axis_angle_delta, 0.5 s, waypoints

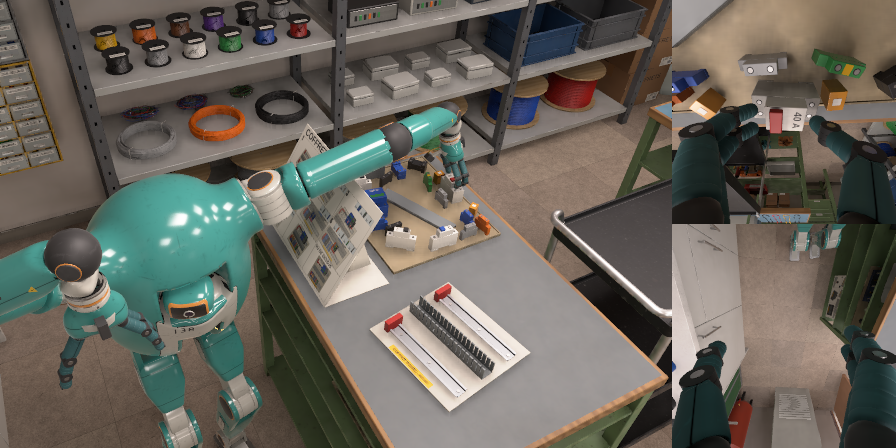R 377 -225 385, 0 0 -100, 0 100 0, 126, tips 0 -75 146, 12 74 147, -12 74 147. L 50 872 80, 6 24 -97, -97 25 0, 56, tips 0 37 145, 12 -36 146, -12 -36 146. Base. Camera 1054 -276 1215, -60 43 -67, 56 83 2

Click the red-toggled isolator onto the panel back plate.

right position: 0.0 0.0 0.0
left position: -0.1 0.0 -0.9; gripper: 4.1; thumb: 0.0 -0.9 0.0; index: 0.0 0.7 0.0; middle: 0.0 0.7 0.0
base: 0.0 0.0 0.0
